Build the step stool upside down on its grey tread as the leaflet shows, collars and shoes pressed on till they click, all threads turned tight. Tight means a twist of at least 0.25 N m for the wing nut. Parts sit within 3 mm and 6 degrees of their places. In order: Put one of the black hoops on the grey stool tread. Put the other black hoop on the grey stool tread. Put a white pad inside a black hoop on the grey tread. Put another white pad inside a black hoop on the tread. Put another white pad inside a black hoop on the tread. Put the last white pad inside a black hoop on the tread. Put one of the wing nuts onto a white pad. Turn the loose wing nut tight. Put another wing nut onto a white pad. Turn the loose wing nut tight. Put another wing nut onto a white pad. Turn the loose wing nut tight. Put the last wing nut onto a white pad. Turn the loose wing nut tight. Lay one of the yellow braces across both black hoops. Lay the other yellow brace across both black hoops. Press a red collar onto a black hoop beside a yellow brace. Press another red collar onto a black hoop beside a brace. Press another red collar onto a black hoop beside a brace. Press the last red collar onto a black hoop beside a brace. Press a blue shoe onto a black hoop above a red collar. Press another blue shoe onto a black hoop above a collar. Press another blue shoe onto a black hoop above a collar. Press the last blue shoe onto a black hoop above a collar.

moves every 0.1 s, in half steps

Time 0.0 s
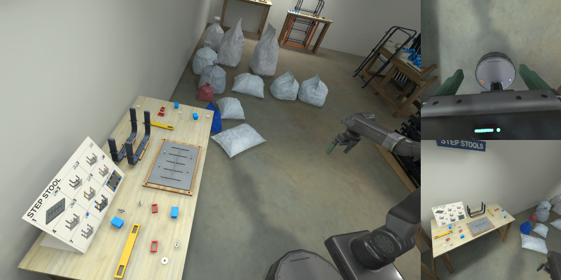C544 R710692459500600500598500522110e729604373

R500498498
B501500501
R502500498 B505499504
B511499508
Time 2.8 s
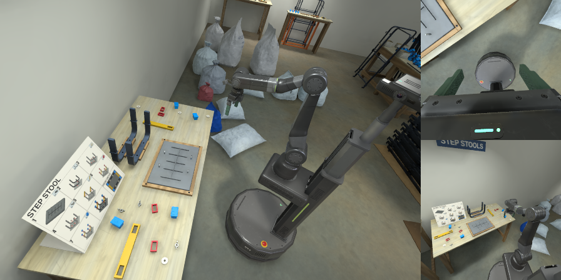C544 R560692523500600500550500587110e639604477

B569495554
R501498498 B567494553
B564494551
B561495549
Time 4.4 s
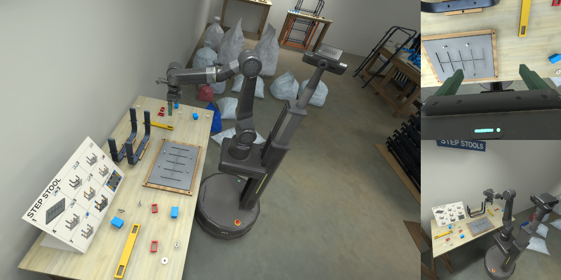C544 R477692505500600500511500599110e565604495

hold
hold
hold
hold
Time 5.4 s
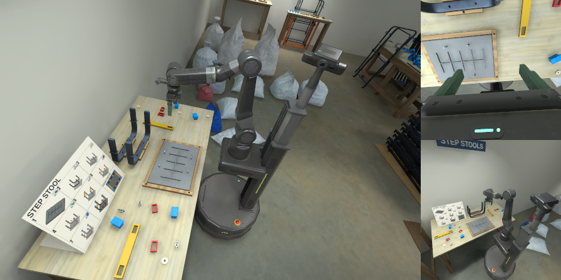C544 R477692504500600500510500599110e564604495

E405539
E378550
E360557
E355559
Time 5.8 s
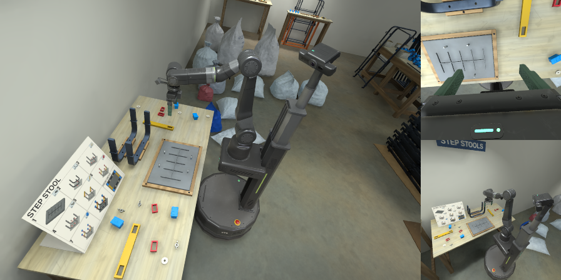C544 R477692504500600500510500599110e564604495

E362556
E382548
E411536
E447521
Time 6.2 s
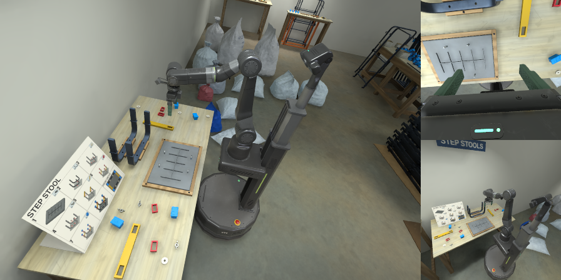C544 R477692504500600500510500599110e564604495

hold
hold
hold
hold
hold
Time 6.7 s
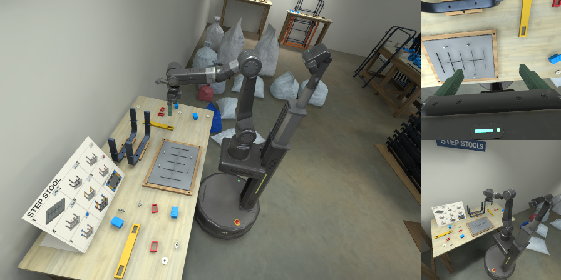C544 R477692504500600500510500599110e564604495

hold
R481506508500500500460
R453512517500500500460
R422520528500500500460
R403526536500500500460
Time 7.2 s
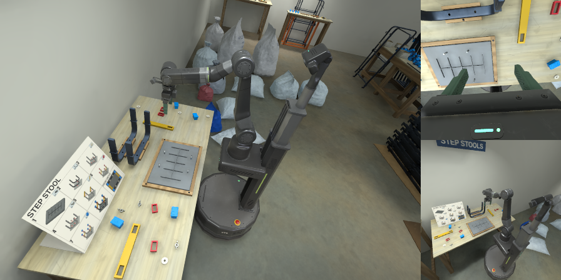C544 R467695508500600500510500599080e554607495

R393530539500500500465
R396530541
R407526536
R421520530
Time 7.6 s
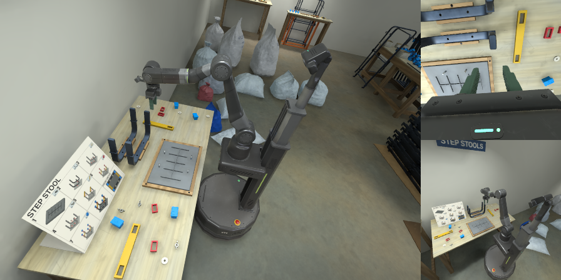C544 R445701516501600500510500599045e531617498

R442514520
R463508514
R485502508
hold
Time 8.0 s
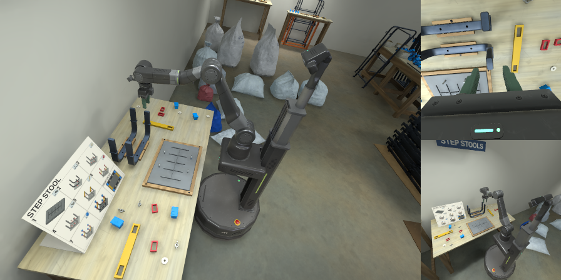C544 R435704519500600500510500599045e523623500

R502500500
hold
hold
hold
R504496500
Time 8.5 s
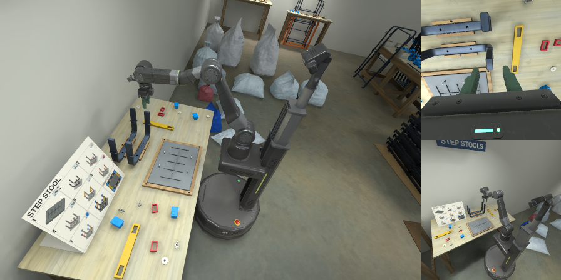C544 R435704520500600500510500599045e523623500

hold
hold
hold
R504520496
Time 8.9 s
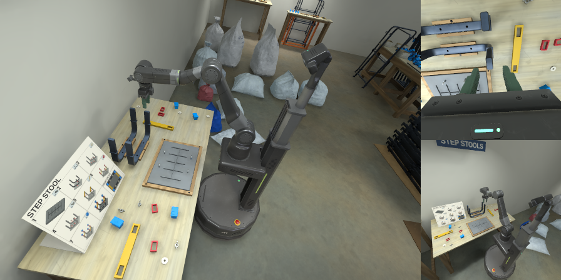C544 R435703519500600500510500599045e523623500

R506540495
R506554495
R506556497
R504556498
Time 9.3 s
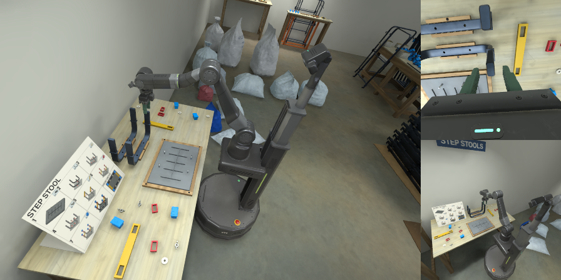C544 R436714519500600500510500599045e521624499

R502554500
R502544500
R502530500
R502514500
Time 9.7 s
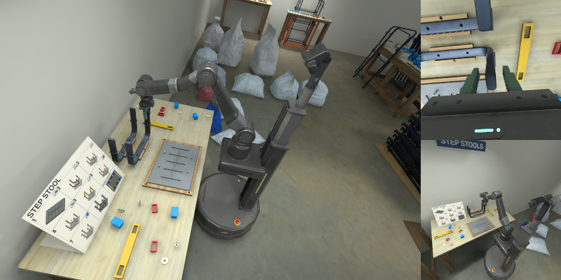C544 R436724518500600500510500599045e518627499

hold
hold
hold
R502498500500500500460
R502498500500500500460
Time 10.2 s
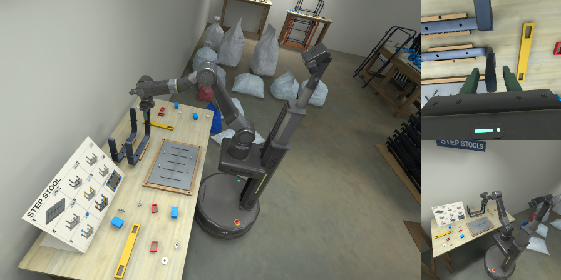C544 R436725518500600500510500599044e518627499

R502500500500500500460
R502500500500500500467
hold
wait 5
R502476500
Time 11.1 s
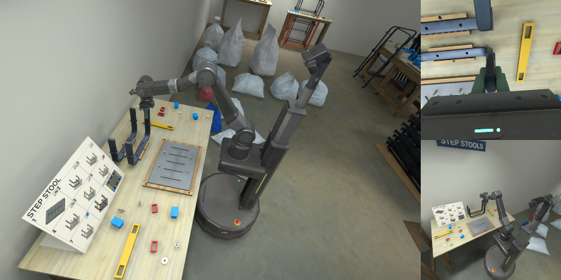C544 R436725518501600500510500599017e518627499

R506452499
R529430489
R556422480
R586428471
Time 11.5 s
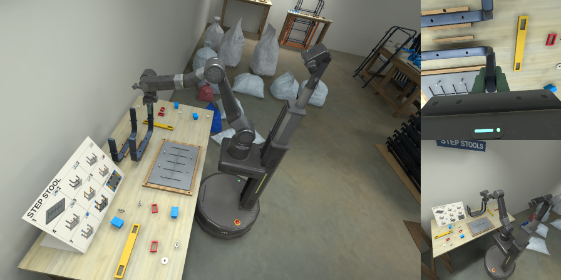C544 R444711516501600502510498599017e527620498

R599448468
R607462465
R609468465494502501500
R609472465
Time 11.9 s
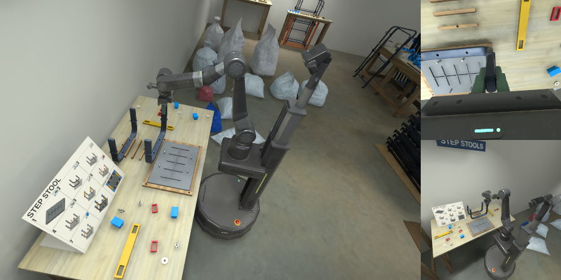C544 R467704509500600503511497599017e548609495

R611476465
R611478465
R609480465
R609484465
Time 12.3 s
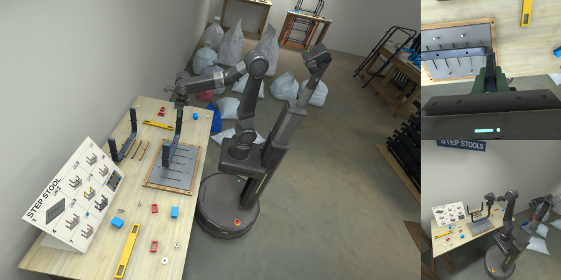C544 R491700501500600503511497599017e571602495

R609488465
R597498468
R578508474
R547518483
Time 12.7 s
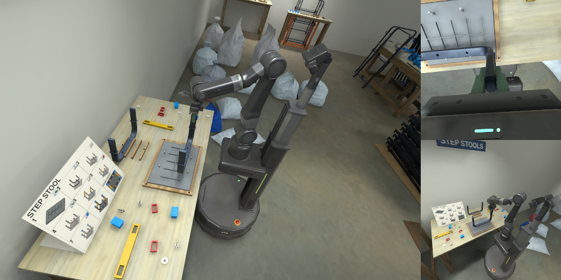C544 R510701496500600503511497599017e591601497

R521520490
R506512495
R502502498
hold
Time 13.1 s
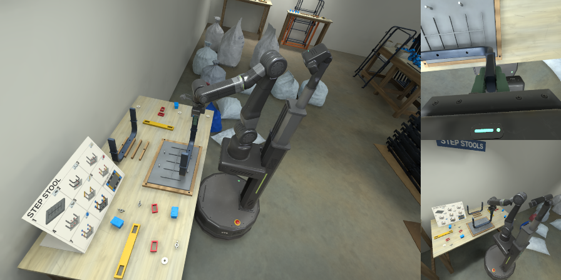C544 R512704495500600502511498599017e592601498

R500496500492500501500
hold
hold
hold
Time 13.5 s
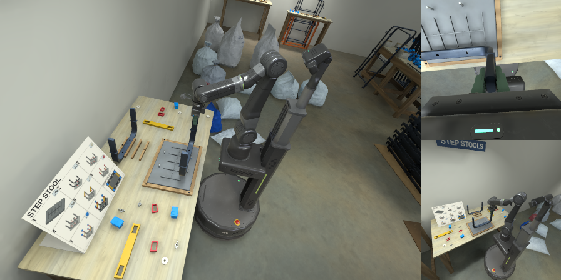C544 R511704495500600501511499599017e592601498

R502496498494500501500
R508502499
R518512500492500499500
R522520502
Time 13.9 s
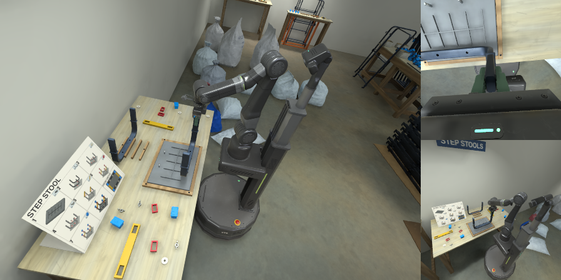C544 R513706495501600500511500599017e593601498

R516520500
R508514499
hold
hold
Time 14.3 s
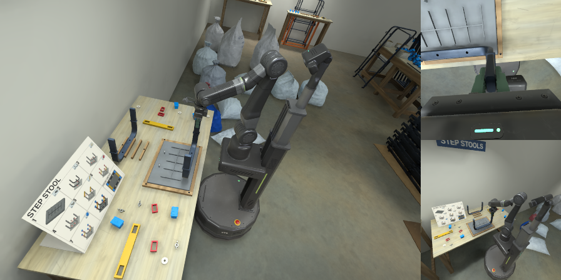C544 R515709495501600500511500599017e593601498

hold
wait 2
R498496498
hold
R500498498
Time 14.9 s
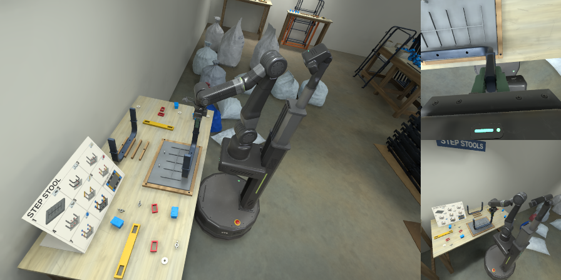C544 R515709495501600500511500599017e592601498

hold
hold
R502498500494498499500
R504500502
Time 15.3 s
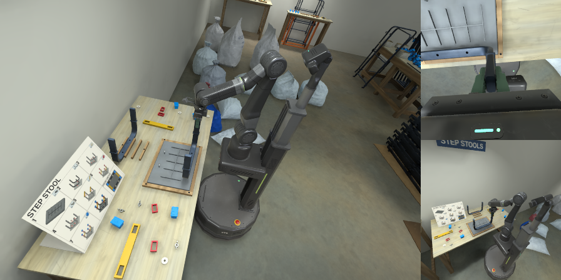C544 R515710495502600499510501600017e592601498

R504498502496498500500
R502496500496500502500
hold
hold
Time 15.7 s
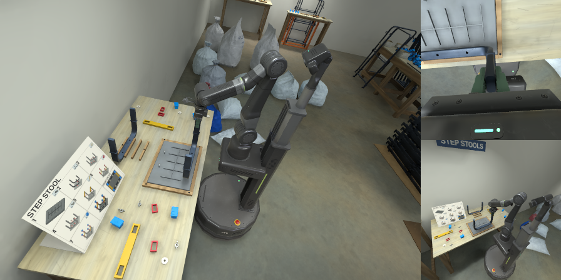C544 R516710496501600500510500600017e592601498

R500504498
R500514498
R500518498
R500518500
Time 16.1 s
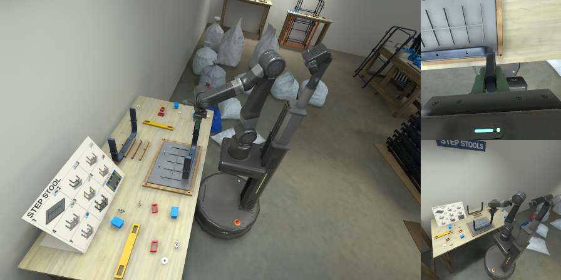C544 R515713495501600500510500600017e590601497

R502518498
R502520498
R500522498
R500516498
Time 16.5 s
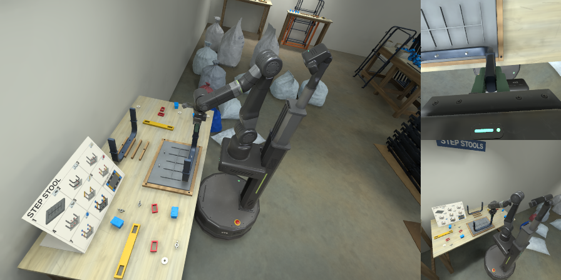C544 R515718495501600500510500600017e586601496

R502508500
R502500500
hold
hold
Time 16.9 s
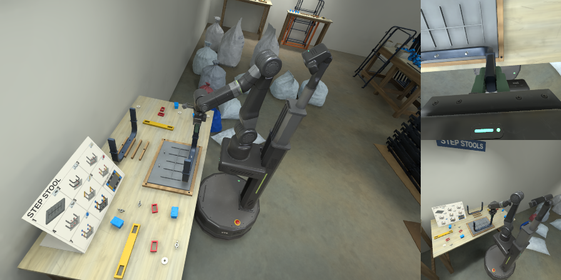C544 R515719495501600499510501599017e586601496

R502502498502500498528
hold
hold
hold
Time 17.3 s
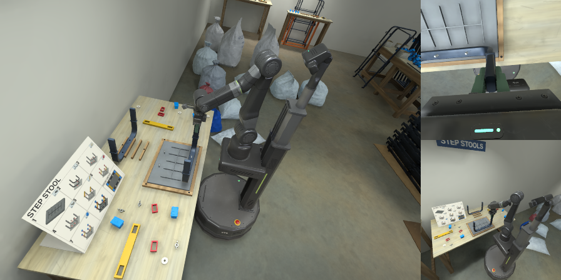C544 R516719495502600500510500599025e585601496

hold
hold
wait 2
R500486500
R500464500
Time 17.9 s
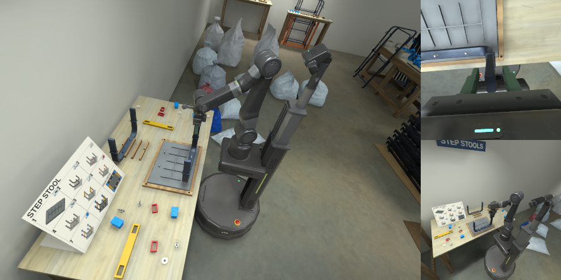C544 R515718495502600500510500599045e586601496

R494438503500500502500
R486412505
R461418510
R422448520
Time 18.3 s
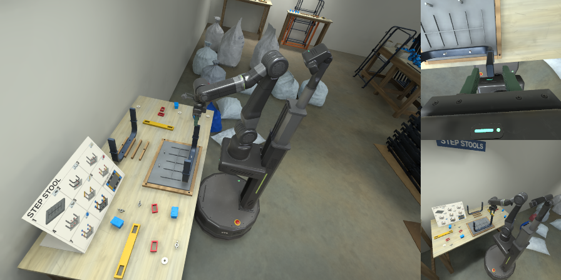C544 R512702496501600500510500599045e593601498

R390480527
R380494528500500500500
R382500530
R386502530
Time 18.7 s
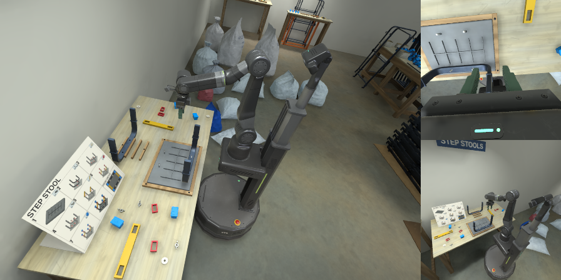C544 R487699502501600500510500599045e570602495

R386504530
R384506530
R386508530500500502500
R386508528
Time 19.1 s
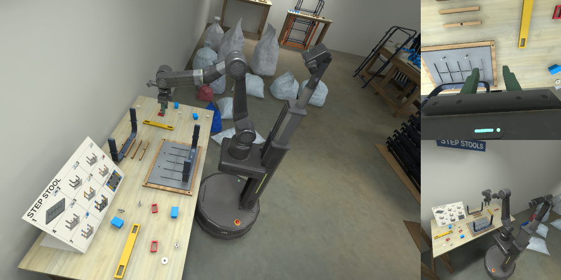C544 R462701509501600500510500599045e547609496

R386506528
R386506528
R388508529
R388508529
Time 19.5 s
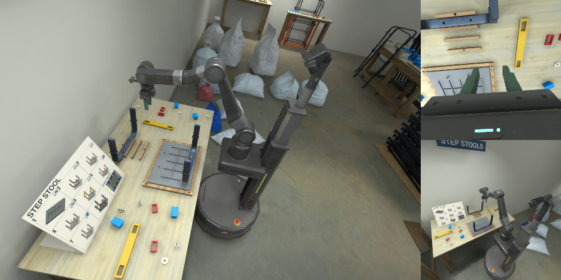C544 R436702515501600500510500599045e524622498

R396506527
R408504523
R428502519
R451502513
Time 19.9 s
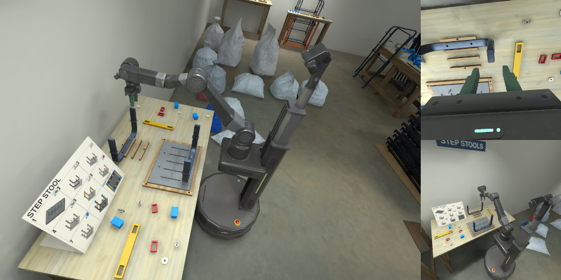C544 R416704521501600500510500599045e506640501

R475500507
R490498501
R500498500500500502500
hold
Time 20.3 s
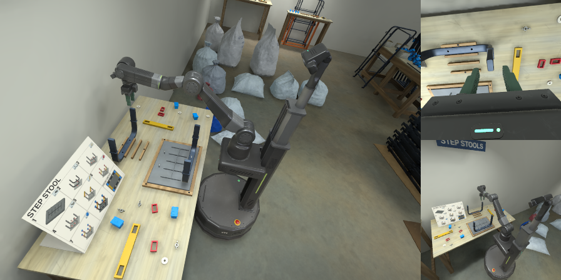C544 R412704521501600500510500599045e503644501

hold
R504518498
R508538495
R508550495
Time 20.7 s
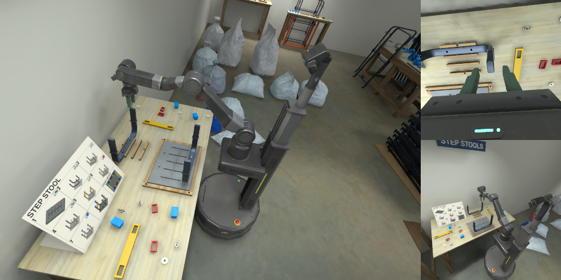C544 R413708521500600500510500599045e503643501

R508554497
R506556499
R504554500
R502542500
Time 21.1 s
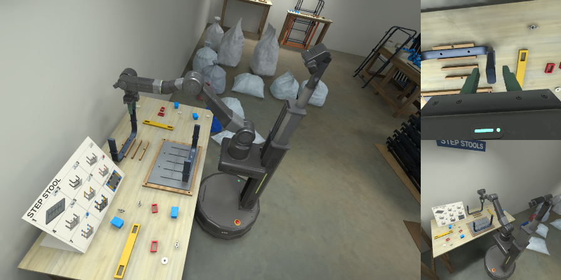C544 R414721521500600500510500599045e502644501

R502530500
R502516500
hold
hold
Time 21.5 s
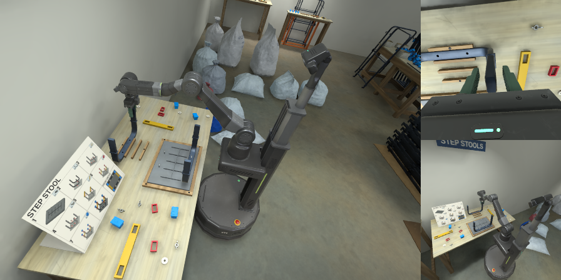C544 R414725521500600500510500599045e502645501

hold
hold
hold
R504496502
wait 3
R502498500500502500460
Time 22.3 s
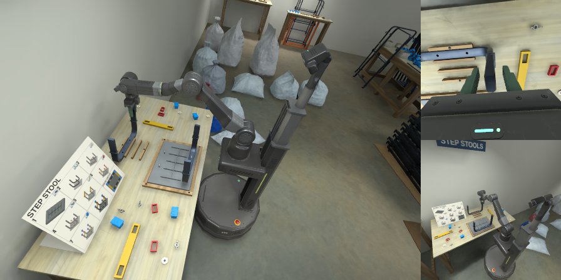C544 R414725521500600500510500599045e502645501

R502498500500502500460
R502498500500500500460
hold
R502500500500500500472
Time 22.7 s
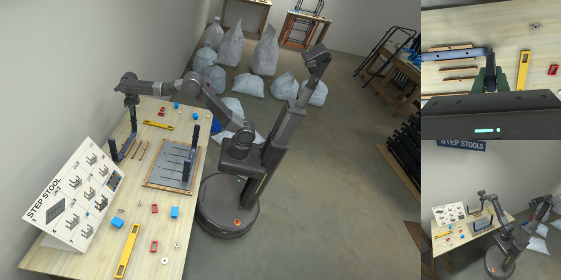C544 R414725521500600500511500599017e502645501

hold
hold
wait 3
R502478500
R504452500
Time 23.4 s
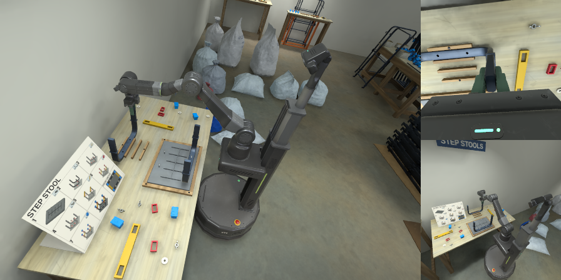C544 R414723521501600502511498599017e502645501

R513420493
R529400489494500503500
R556406478492500503500
R579428470
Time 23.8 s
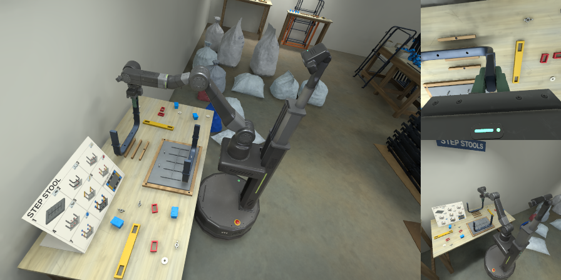C544 R422705518500600501511499599017e510634499

R597450462
R602464459
R604476459
R604482459
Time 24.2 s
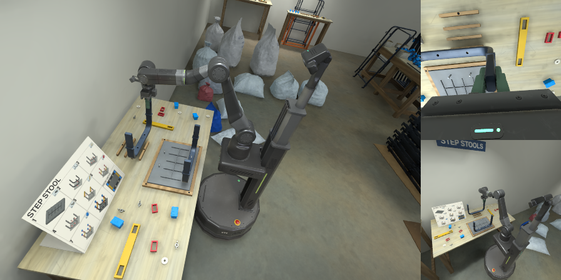C544 R444698509499600502511498599017e531618495

R606490457
R602496459
R589506467
R570516473
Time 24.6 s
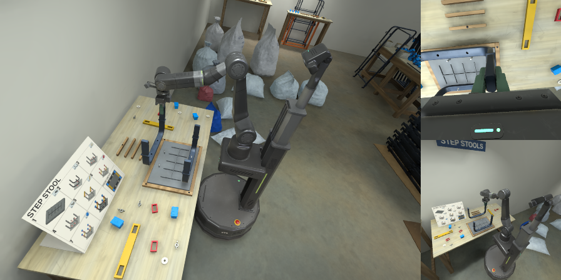C544 R465700501499600502511498599017e549608493

R543522484
R519522492
R506512497
hold
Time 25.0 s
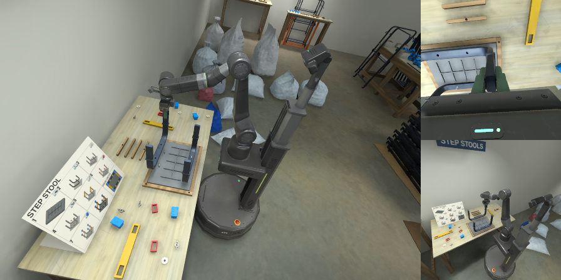C544 R468704500500600502511498599017e552607493

hold
R504496500494500501500
hold
R512500499494500501500
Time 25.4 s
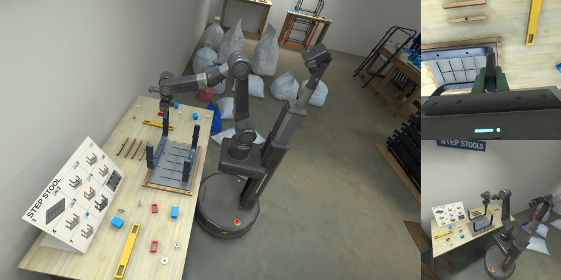C544 R469704500500600501511499599017e552607493

R522506498492500501500
R524512498492500499500
R520512498
R512512499
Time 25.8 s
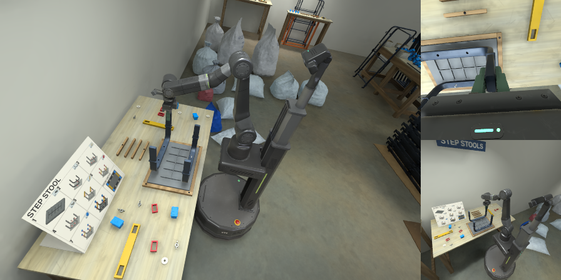C544 R473708500501600500511500599017e554607493

R508508499
R506504499
hold
hold
hold
